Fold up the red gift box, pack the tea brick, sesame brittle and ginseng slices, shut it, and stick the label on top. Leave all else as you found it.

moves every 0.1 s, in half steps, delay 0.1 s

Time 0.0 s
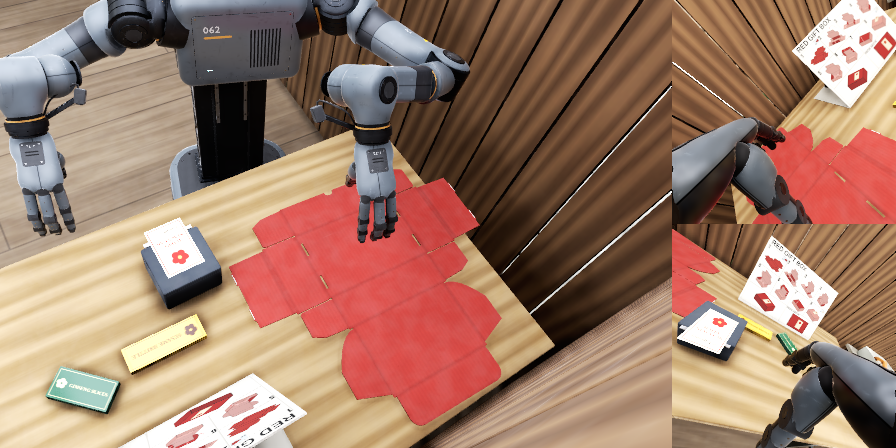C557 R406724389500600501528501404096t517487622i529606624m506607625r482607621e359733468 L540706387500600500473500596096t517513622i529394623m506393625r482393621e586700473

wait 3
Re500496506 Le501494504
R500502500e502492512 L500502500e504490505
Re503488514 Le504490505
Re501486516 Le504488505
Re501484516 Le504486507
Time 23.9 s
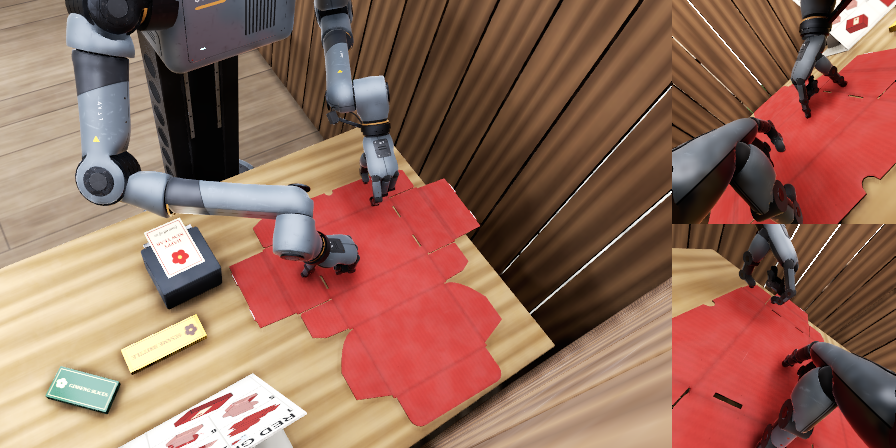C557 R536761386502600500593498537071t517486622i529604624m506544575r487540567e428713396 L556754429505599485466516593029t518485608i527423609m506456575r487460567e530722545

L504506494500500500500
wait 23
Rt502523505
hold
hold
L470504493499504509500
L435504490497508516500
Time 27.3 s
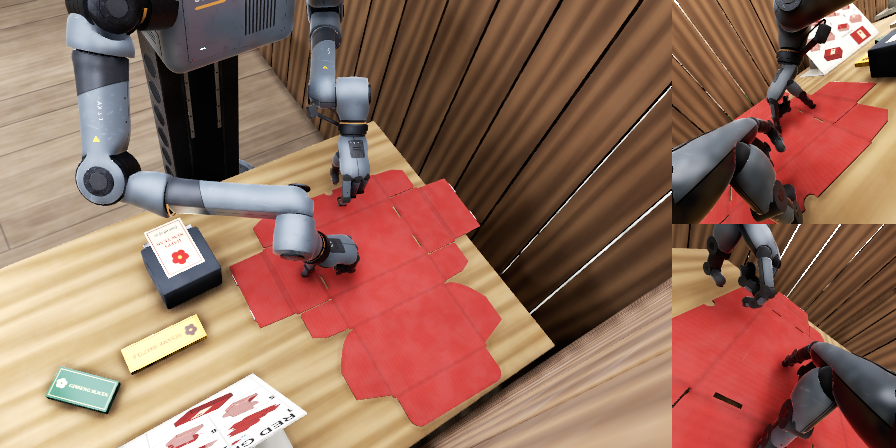C557 R536761386502600500593498537071t517486622i529604624m506544575r487540567e428713396 L536754428488597480471516595029t518485608i527423609m506456575r487460567e524722547

L466552493498506511500
L485542494
hold
hold
hold
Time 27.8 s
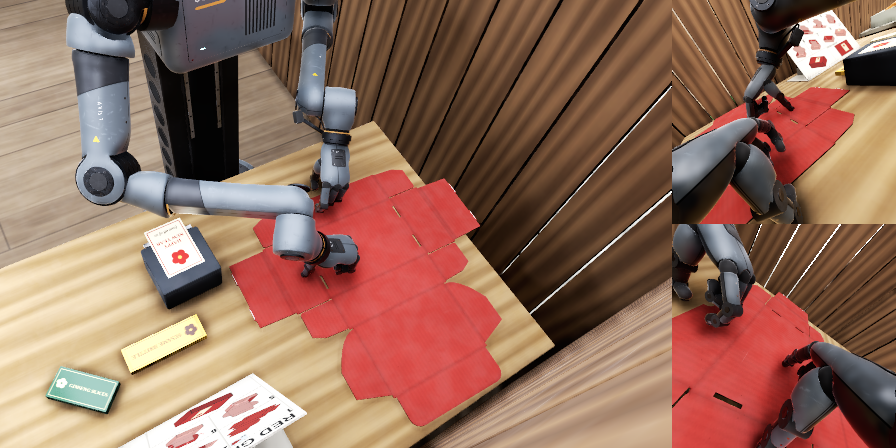C557 R536761386502600500593498537071t517486622i529604624m506544575r487540567e428713396 L526761427479595479474516595029t518485608i527423609m506456575r487460567e521722548

hold
L503504497
L503508497
L502512495
L502514495
L502514495
L503514497
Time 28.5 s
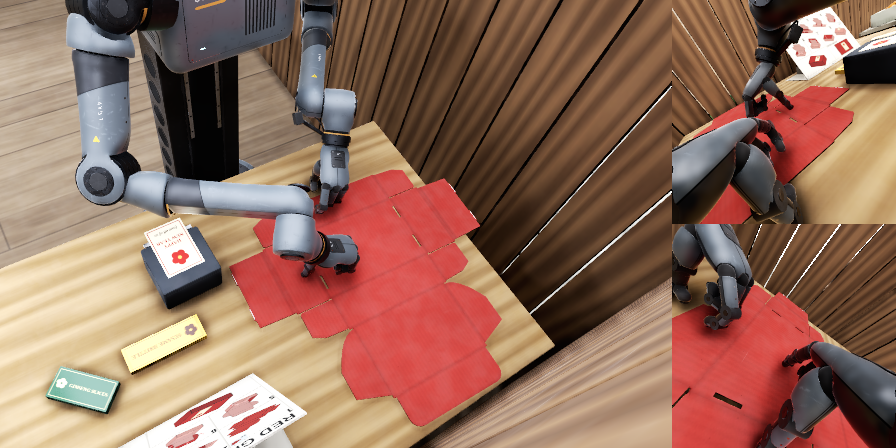C557 R536761386502600500593498537071t517486622i529604624m506544575r487540567e428713396 L526763427479595479474516595029t518485608i527423609m506456575r487460567e520722548

L503502497
hold
hold
L504504494
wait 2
L504504494
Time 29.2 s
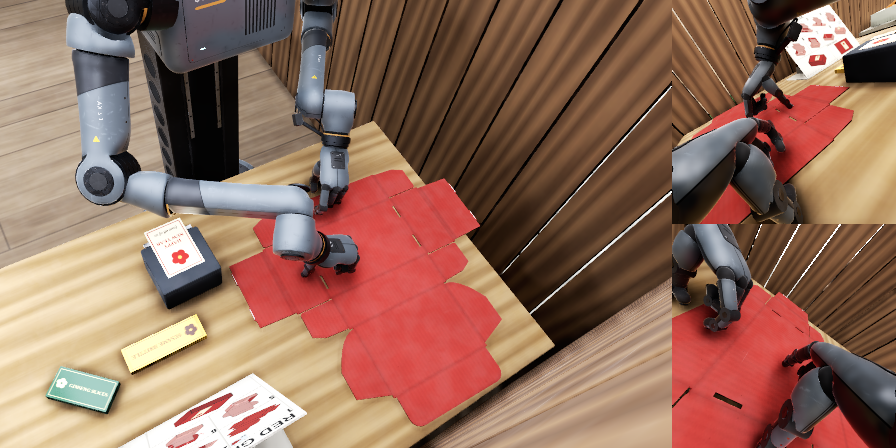C557 R536761386502600500593498537071t517486622i529604624m506544575r487540567e428713396 L526764427479595479474516595029t518485608i527423609m506456575r487460567e520722548

L508504487
L514504478t499501500
L513504481
L510504486
Lt499499500
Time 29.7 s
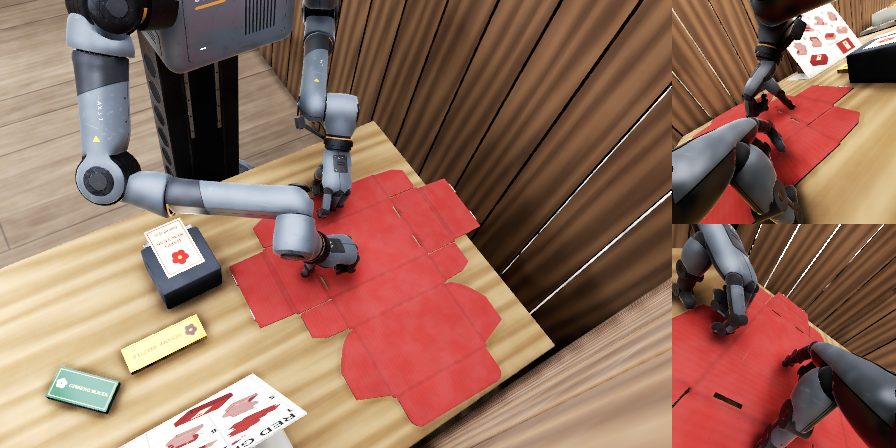C557 R536761386502600500593498537071t517486622i529604624m506544575r487540567e428713396 L527763424479595479474515595030t518486608i527423609m506456575r487460567e522723546

hold
Lt498497499
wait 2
L506502492500502500500t497496499
L508498491
L509494489498502501500
L509488489t497496498
L510482486t497495498
